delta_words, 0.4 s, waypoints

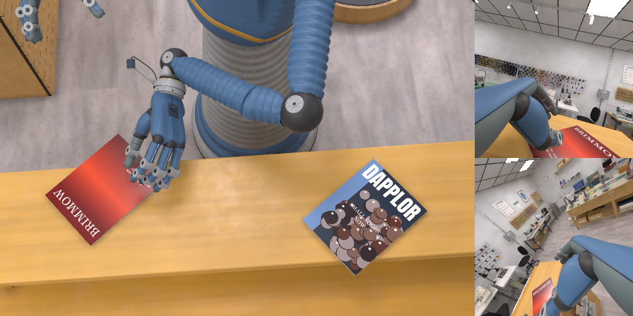R -509 1434 975, 29 45 -85, -96 18 -23, 154, tips 26 -17 196, 37 167 198, 7 168 200, -22 168 194. L -357 1691 674, -56 53 -63, -47 43 77, 45, tips 26 -38 198, 37 -108 200, 7 -108 199, -22 -139 194. Camera 1778, -4 92 38, 100 5 0

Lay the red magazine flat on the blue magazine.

R left 1 tipaway 0 L right 5 down 4 away 17 tipnear 4 cw 2 tipright 2 close 4t500496500i500501500m500502500r500508500
